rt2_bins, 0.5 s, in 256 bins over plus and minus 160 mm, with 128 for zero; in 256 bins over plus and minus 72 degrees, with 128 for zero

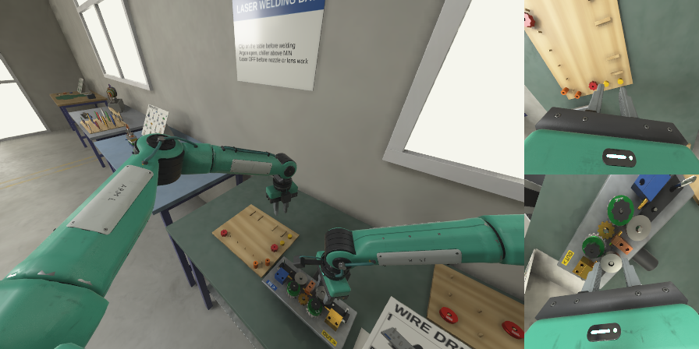R 458 -81 93, 1 0 -100, 93 36 1, 39. L 695 97 153, -1 -1 -100, 60 -80 0, 29. Base. Camera 143 23 690, 81 22 -55, 26 -96 0

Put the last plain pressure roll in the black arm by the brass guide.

0 128 128 120 128 128 128 189 128 128 128 128 128 128 189 128 128 128
